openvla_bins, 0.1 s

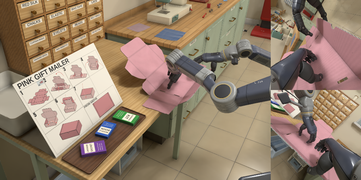R 330 -88 1423, -37 73 58, -89 -45 -1, 68, tips 16 1 124, 21 84 125, 4 84 126, -12 85 122, -28 87 109. L 186 -33 1416, -26 71 65, -49 48 -73, 55, tips 15 -12 125, 19 -82 125, 4 -83 125, -12 -83 122, -28 -85 109. Base. Camera 1554, 0 -84 -54

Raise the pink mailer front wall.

118 121 134 127 136 130 132 128 129 128 128 128 128 128 128 128 128 128 128 128 128 128 128 128 128 128 128 128 151 128 128 128 128 128 128 128 128 128 128 128 128 128 128 128 128 128 128
